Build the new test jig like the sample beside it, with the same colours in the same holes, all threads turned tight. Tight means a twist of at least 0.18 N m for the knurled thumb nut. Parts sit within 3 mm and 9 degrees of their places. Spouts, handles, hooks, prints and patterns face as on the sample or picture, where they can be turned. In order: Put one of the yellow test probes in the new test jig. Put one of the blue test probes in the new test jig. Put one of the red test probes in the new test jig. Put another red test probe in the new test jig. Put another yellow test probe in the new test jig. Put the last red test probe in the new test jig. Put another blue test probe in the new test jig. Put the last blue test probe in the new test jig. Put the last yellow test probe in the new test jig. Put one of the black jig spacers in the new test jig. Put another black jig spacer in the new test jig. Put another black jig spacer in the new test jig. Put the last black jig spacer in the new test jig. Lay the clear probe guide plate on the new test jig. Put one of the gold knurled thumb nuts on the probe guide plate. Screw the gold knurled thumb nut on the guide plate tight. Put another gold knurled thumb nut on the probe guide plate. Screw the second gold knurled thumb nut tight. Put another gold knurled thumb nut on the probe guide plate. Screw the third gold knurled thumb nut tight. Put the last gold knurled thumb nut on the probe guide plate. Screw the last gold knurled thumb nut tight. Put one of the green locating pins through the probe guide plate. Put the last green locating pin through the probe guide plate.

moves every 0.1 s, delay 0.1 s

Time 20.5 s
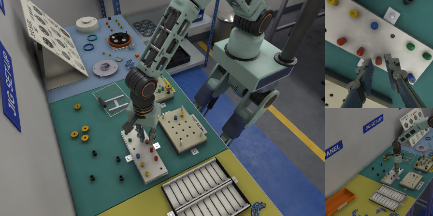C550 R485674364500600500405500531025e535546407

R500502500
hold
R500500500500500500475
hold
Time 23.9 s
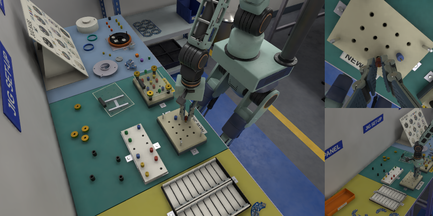C550 R523670387501600500402501519011e555526422

R500515500
R500501500
hold
hold
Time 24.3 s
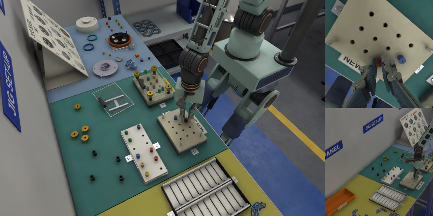C550 R523672387500600500402500519011e554527420

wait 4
R500500500500501500500
hold
hold
hold
R500501500500500500510
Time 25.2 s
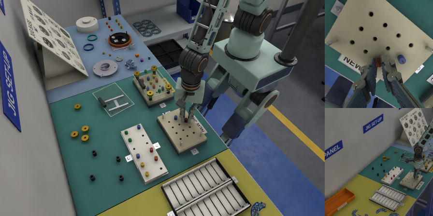C550 R523672387500600500402500520011e554527420

R500501500500500500505
hold
hold
R500499500
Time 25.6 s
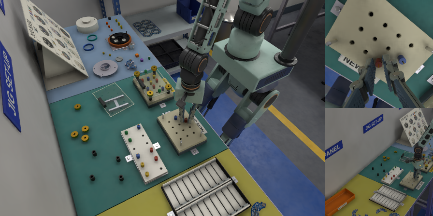C550 R523672387500600500402500520016e554527420

R500491500
R498482498500500500508
R489478490500502500500
R478481479500505500500
